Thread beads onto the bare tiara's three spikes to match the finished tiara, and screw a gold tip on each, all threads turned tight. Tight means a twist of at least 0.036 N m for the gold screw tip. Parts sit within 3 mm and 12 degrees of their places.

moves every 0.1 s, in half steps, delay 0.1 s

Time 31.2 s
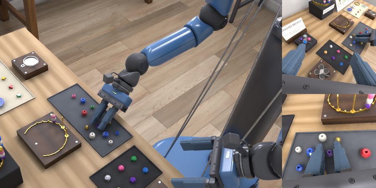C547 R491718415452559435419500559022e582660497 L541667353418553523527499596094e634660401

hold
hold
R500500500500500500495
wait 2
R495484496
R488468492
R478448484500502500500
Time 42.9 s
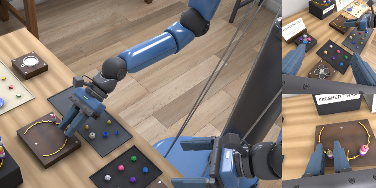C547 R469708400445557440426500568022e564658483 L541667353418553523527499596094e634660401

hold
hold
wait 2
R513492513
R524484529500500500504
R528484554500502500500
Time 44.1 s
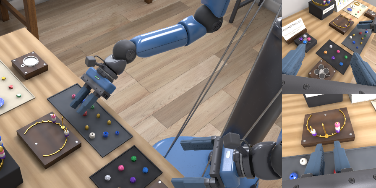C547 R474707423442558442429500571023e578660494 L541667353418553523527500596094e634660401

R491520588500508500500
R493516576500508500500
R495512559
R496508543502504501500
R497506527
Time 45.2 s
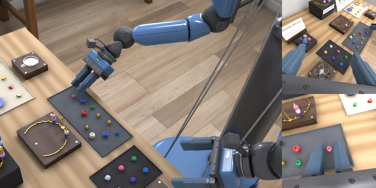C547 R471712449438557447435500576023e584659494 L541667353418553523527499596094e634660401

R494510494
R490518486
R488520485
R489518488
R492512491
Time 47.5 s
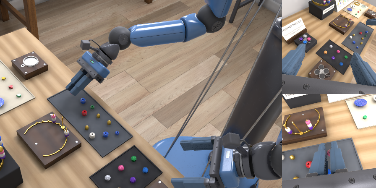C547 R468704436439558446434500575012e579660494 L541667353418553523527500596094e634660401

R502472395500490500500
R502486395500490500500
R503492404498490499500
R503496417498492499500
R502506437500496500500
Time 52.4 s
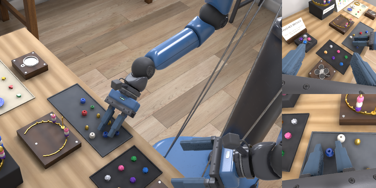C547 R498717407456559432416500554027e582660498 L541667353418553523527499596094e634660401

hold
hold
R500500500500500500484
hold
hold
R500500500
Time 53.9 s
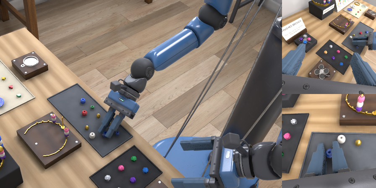C547 R497716407456559432416500554017e581660497 L541667353418553523527499596094e634660401

R447426501499508502500
R425432502500516500500
R408446503500524500500
R408462504500526500500
R418476504500522500500
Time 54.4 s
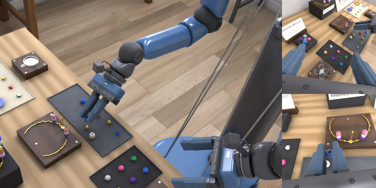C547 R480699407448558438423500564017e575660491 L541667353418553523527500596094e634660401

R438492502500514500500
R460502501500508500500
R478506501
R491506501
hold
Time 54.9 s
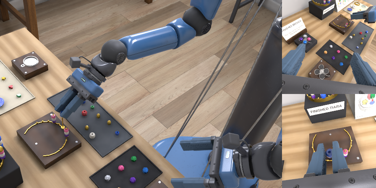C547 R465697407441558444432500573017e566659485 L541667353418553523527499596094e634660401

hold
hold
R500502500
R500504500
R500508500
R500514500
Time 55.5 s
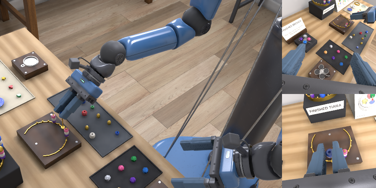C547 R465698407441558444432500573017e565659485 L541667353418553523527499596094e634660401

R502528501
R502540501
R500544500
R500542500
R499528502
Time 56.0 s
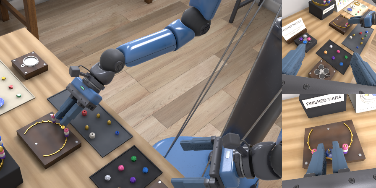C547 R465707407441558444431500573017e564659485 L541667353418553523527499596094e634660401

R500512500500500500510
R500502500500500500506
R502500501
hold
hold
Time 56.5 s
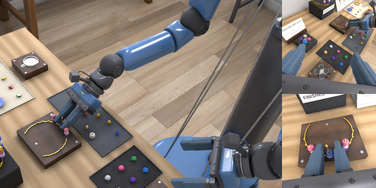C547 R465711407441558444431500573027e564658484 L541667353418553523527499596094e634660401

hold
hold
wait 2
R511492510
R530488519500498500504
R553492518499492502500
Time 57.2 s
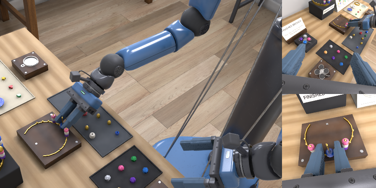C547 R466710408441558444431500573023e565659485 L541667353418553523527499596094e634660401

R570498511499486502500
R576506500497480501500
R571512490497478501500
R556514490499482502500
R543510491499488502500
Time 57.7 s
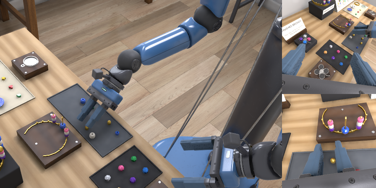C547 R483710410449557436422500563027e577660493 L541667353418553523527500596094e634660401

R525506496498492499500
R513504498498496499500
hold
hold
hold
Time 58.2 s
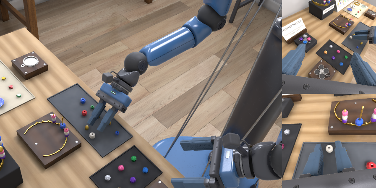C547 R490712409453556432418500557027e580660495 L541667353418553523527500596094e634660401

R496508492
R493518485
R489520482
R491520484
R493512489
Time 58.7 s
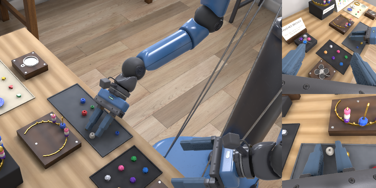C547 R488716406453556432418500557027e577660493 L541667353418553523527499596094e634660401

R498506495
R498502499
hold
hold
R500500500500500500484
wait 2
R500500500
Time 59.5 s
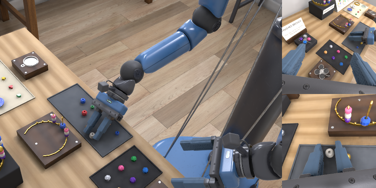C547 R487717405453556432418500557027e575660492 L541667353418553523527499596094e634660401

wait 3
R500500500500500500493
hold
hold
R496484501
R491466501500502500500
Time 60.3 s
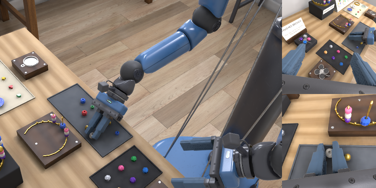C547 R487717405453556432418500557017e575660492 L541667353418553523527499596094e634660401

R482444502
R470428502500506500500
R449430506500514500500
R434442509500520500500
R431460510500522500500
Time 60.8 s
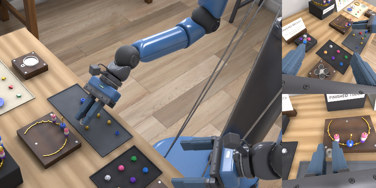C547 R478701406448556436423500564017e574660491 L541667353418553523527500596094e634660401

R438474508500520500500
R456492506500512500500
R473504504502506501500
R485506501
R495504502
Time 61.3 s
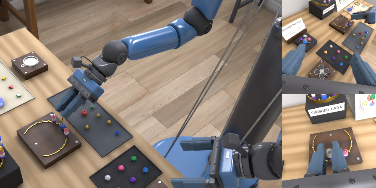C547 R465697407440556443431500573017e567659486 L541667353418553523527499596094e634660401

R499502502
hold
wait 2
R500502500
R500504500
R500508500
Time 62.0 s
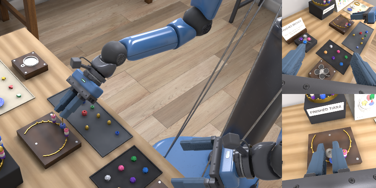C547 R465698408440557443431500573017e566659486 L541667353418553523527499596094e634660401

R500512500
R500520500
R500526500
R500530500
R500528500
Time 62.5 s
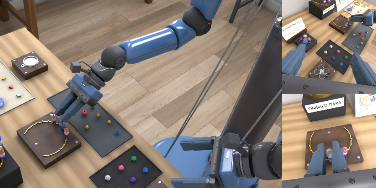C547 R465703408440557443431500573017e566659485 L541667353418553523527499596094e634660401

R500518500
R502508501500500500510
R502502501500500500506
hold
R500500500
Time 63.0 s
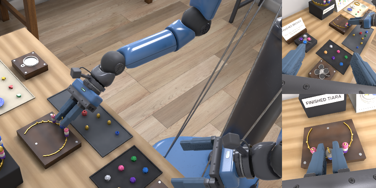C547 R465707408440556443431500573017e565659485 L541667353418553523527499596094e634660401

hold
hold
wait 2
R513494513
R524488527500500500504
R534494554
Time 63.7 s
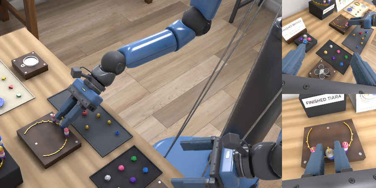C547 R466707408440557443431500573023e566659486 L541667353418553523527499596094e634660401

R537502576
R537512591501500498500
R532520593503500497500
R527522583
R520520570
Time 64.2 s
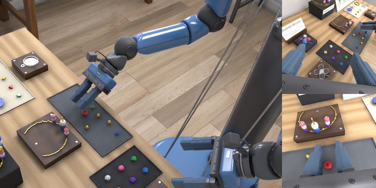C547 R475708429441558444431500573027e581660495 L541667353418553523527500596094e634660401

R515516554
R512512540501500498500
R508506526
R504502512
hold
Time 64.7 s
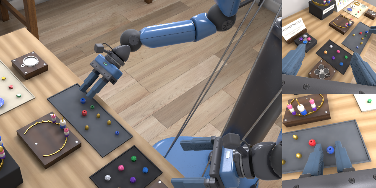C547 R479712443441559444431500573027e589659496 L541667353418553523527499596094e634660401

R499500502
hold
R500500500
R499502497
R494510494
R489518488
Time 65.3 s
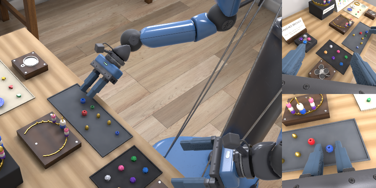C547 R479713443441559444431500573027e589659496 L541667353418553523527499596094e634660401

R486520485
R487518487
R492512493
R495508496
hold
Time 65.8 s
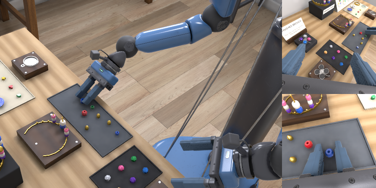C547 R476717440441559444431500573027e584659495 L541667353418553523527499596094e634660401

hold
R502498501500500500484
R500500500
hold
hold
hold
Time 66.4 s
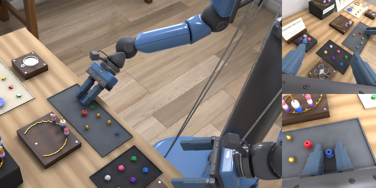C547 R476718440441559444431500573022e583660495 L541667353418553523527499596094e634660401

hold
hold
R500500500500500500493
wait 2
R498486495
R496468488
R492450474
R488438462
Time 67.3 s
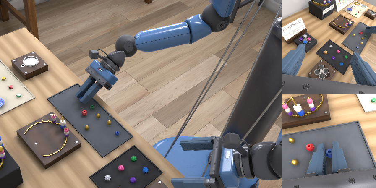C547 R475714439441559444431500573017e584660495 L541667353418553523527499596094e634660401

R481436445
R475444430500500500500
R471458423
R473470423
R477478431
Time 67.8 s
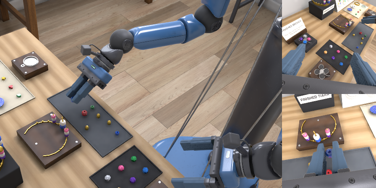C547 R470699423441559445431500573017e575660492 L541667353418553523527500596094e634660401

R479486442
R484498459
R491508471
R497508484
R498504495
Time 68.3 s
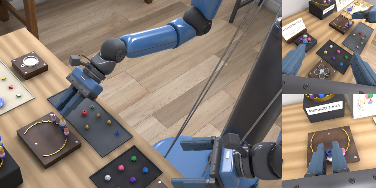C547 R465697408441559444431500573017e566659486 L541667353418553523527499596094e634660401

hold
hold
hold
R500502500
R500504500
R500508500
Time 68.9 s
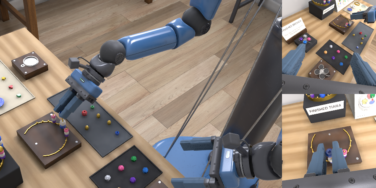C547 R465698407441559444431500573017e565659485 L541667353418553523527499596094e634660401

R502512501
R502518501
R500524500
R498516499
R500508500500500500510
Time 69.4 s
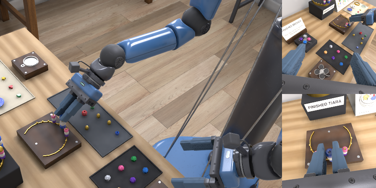C547 R465702407441559444431500573017e565659485 L541667353418553523527500596094e634660401

R500504500500500500507
R500502500
hold
hold
hold
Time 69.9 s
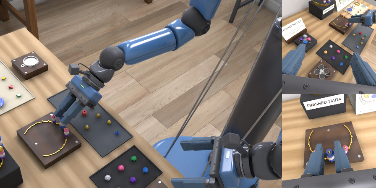C547 R465703407441559444431500573024e565659485 L541667353418553523527499596094e634660401

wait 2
R506496506512492502500
R515494511522486503500
R526494517525484496500
R533498520525484488500
R530504517527486484500
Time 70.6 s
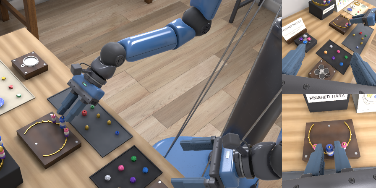C547 R468703410446566448425491566024e566659485 L541667353418553523527499596094e634660401

R524510510527488484500
R519512506527488482500
R517514506528486480500
R518516502528486480500
R518518502528488480500
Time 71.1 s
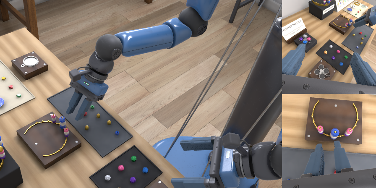C547 R474705413465585462416489553024e561658482 L541667353418553523527499596094e634660401

R520518503528488480500
R520518503526488479500
R519520500526486479500
R519518500525486481500
R516514501523484482500
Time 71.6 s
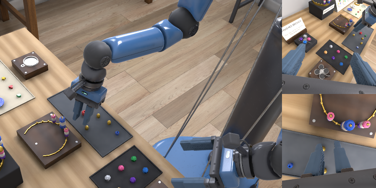C547 R480711413486597483408493539024e551654473 L541667353418553523527500596094e634660401

R514512503520480486500
R512508502514476490500
R510506501511472493500
R504504501508468496500
R502500501503460497500
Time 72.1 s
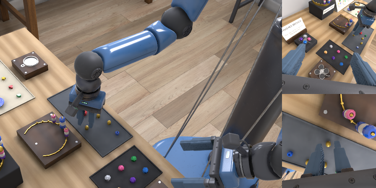C547 R484714414499600499402499518024e545650466 L541667353418553523527499596094e634660401

R502500501501438498500
R500500500500416500500
R500500500500408500500
R500500500500406500500
R500498500500404500500
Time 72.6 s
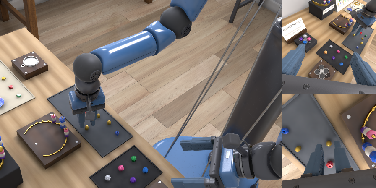C547 R484714414500600500411500455024e544649465 L541667353418553523527499596094e634660401

R500498500500404500500
R500500500500404500500
R500500500500404500500
R500500500500404500500
R500500500500406500500
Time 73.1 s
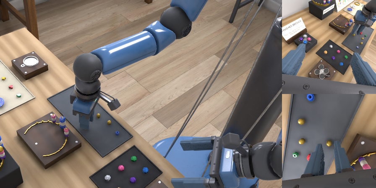C547 R484714414500600500482500402024e544649465 L541667353418553523527499596094e634660401

R500500500500406500500
R500498500500410500500
R500498500500440500500
R502500501500476500500
R502500501500494500500
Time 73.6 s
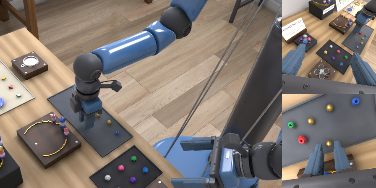C547 R484714414500600500557500418024e545649466 L541667353418553523527499596094e634660401

hold
hold
R498510499
R498520499
R500522500
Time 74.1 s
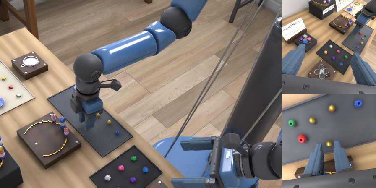C547 R484715414500600500560500420024e544649466 L541667353418553523527499596094e634660401

R500520500
R500514500
R500508500
hold
hold
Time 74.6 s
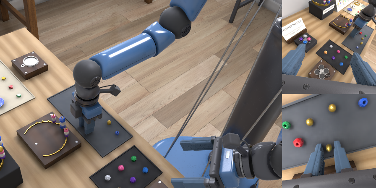C547 R483720414500600500559500420024e544649465 L541667353418553523527499596094e634660401

R500500500500500500484
hold
hold
hold
hold
hold
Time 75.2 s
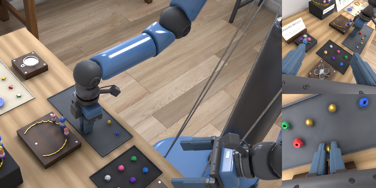C547 R483720414500600500559500420011e544649465 L541667353418553523527499596094e634660401

hold
R500500500500500500490
hold
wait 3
R497486501500486500500
R496470501500474500500
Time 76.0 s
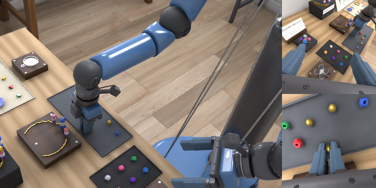C547 R483720414500600500561500420011e544649465 L541667353418553523527499596094e634660401

R492452499500470500500
R483438501501470498500
R464434500501470498500
R448442499500470500500
R435460499500470500500
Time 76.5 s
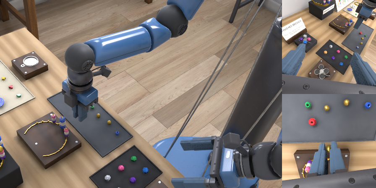C547 R477705414500600500581500441011e541647464 L541667353418553523527500596094e634660401

R430478500500470500500
R437490500500470500500
R449498500499470502500
R466508499499470502500
R481514500500472500500
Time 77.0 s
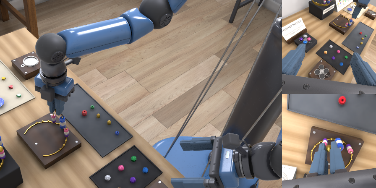C547 R461701413500600500594500467011e527637459 L541667353418553523527499596094e634660401

R489510501500480500500
R496504501499490502500
R500502500
hold
hold
R500502500
